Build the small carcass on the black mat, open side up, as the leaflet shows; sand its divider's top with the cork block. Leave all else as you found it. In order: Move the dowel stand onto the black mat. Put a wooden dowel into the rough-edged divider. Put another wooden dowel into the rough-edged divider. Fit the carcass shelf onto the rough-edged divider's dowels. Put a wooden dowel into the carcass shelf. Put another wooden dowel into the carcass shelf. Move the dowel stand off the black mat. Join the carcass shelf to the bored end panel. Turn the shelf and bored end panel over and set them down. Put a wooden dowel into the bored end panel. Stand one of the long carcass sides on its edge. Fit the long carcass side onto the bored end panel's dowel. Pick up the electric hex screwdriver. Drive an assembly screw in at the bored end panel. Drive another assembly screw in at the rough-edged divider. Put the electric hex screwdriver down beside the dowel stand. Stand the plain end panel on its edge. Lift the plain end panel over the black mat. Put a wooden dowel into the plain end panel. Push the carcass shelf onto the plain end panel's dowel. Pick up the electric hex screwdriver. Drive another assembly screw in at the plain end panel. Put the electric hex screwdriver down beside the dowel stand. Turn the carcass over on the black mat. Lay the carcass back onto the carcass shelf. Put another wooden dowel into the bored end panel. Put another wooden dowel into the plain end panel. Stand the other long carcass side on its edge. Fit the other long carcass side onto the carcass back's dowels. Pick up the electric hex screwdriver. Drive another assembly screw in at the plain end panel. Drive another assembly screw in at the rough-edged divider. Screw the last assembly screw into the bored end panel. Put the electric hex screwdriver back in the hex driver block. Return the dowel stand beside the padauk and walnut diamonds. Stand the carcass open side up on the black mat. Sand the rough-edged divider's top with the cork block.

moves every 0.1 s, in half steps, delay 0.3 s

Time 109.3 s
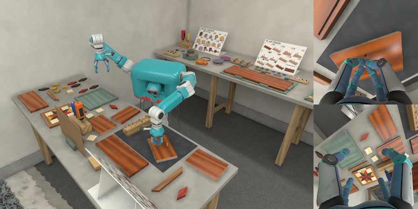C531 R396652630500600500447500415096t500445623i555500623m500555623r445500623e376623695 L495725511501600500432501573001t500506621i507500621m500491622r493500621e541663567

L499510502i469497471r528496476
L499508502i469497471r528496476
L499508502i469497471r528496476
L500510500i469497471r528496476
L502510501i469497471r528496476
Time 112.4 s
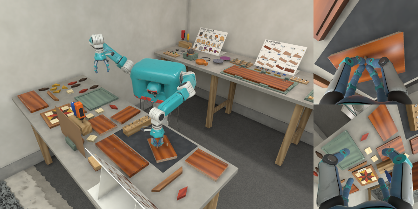C531 R396652630500600500447500415096t500445623i555500623m500555623r445500623e376623695 L495726511500600500432500573007t500511622i510500621m500489622r490500621e542663567

L502498501i495500500m500505500r504500500
L501502502i495500500m500506500r505500500
L501506502i494500500r506500500
L499506502t500493497i491500495m500511494r510500495
L499504502t500483491i477500483m500525482r524500483
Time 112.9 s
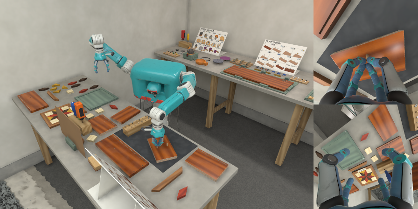C531 R396652630500600500447500415096t500445623i555500623m500555623r445500623e376623695 L496726510500600500432500573007t500513623i508500624m500492625r492500624e542664567

L499508504t500485492i480500485m500523484r521500485
L499516504t500494497i488500492m500516490r513500491
L499522502t500499500i492500496m500511494r508500495
L499524502
L499522502
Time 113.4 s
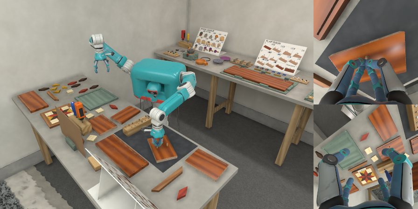C531 R396652630500600500447499415096t500445623i555500623m500555623r445500623e376623695 L495728511499600499431500573000t500506620i505500623m500494624r495500623e542664567

Li491500495
L502520501
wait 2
L502526501
L502532501
L502530501
hold
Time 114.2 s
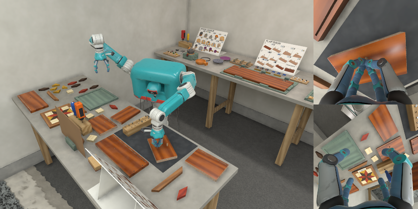C531 R396652630500600500447499415096t500445623i555500623m500555623r445500623e376623695 L495729511499600499432500573000t500505620i506500623m500493624r494500623e542665566

hold
L502532501
L502536501
hold
L502536501
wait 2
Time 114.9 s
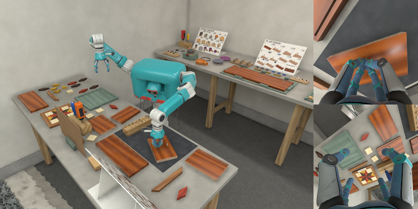C531 R397652631500600499447499415096t500445623i555500623m500555623r445500623e376623695 L495729511499600499431500573000t500505620i506500623m500495623r494500623e542665566

Rt500499500i502500500m500501500r498500500
Rt500495501i509500500m500505501r487500499
Rt500488501i528500495m500511501r475500495
Rt500487501i534500490m500515500r466500489
Rt500488499i527500489m500512499r472500487
Rt500493499i514500491m500507499r482500489
Ri509500493r491500493
Rr496500497 Li492500495m500509495r508500495
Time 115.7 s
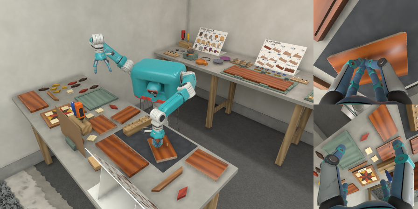C531 R397652631500600499447499415125t500431624i587500616m500570624r412500615e376623695 L495729511499600499431500573000t500505620i506500623m500495623r494500623e542665566

Lt500501501i493500495m500508495r507500495
R510514494500492500500 L503510505501500498500t500501500i497500498m500503498r503500498e504490501
R527538491500476500500 L506460510500496500500i502500500m500498500r498500500
R548564492500460500500 L517416531500486500500t500503500i504500501m500496500r496500501
R565584496500448500500 L534392560499472502500t500509501i511500501m500487500r489500501
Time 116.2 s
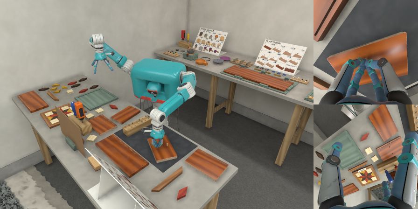C531 R397653630500600499450499414126t500427623i596500609m500573623r404500609e375623695 L495729511499600499431500573000t500506620i506500622m500495623r494500622e542664567

R573598496501442498500 L545396580500462500500t500516502i516500500m500483499r484500500
R573602490501438498500e500508461 L547404580502460501500t500513502m500486500
R571602490501438498500e509504451 L543406579502460501500t500507502i508500500r491500500
R572600492501440498500 L545404582502458501500m500497500e566434548
R574600492499440498500 L547404582502458499500r499500500e561442551
